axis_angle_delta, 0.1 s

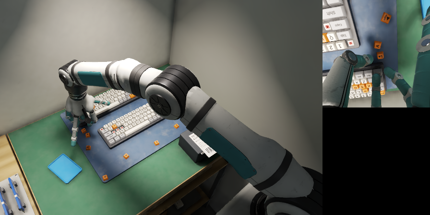R 758 183 71, 2 2 -100, 91 42 2, 31, tips 0 -23 147, 111 -36 131, 14 19 147, -14 19 147, -113 -36 129. Base. Camera 107 382 895, 48 -45 -75, -63 -77 5

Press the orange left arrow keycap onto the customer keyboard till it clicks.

position: 0.0 0.0 0.0; rotation: -0.32 0.28 -0.91 0.2; gripper: 2.2; thumb: 0.0 0.4 -0.1; index: 0.2 0.0 -0.1; middle: -0.2 -0.3 -0.1; ring: 0.2 -0.3 -0.1; little: 0.1 0.0 0.1
base: 0.0 0.0 0.0
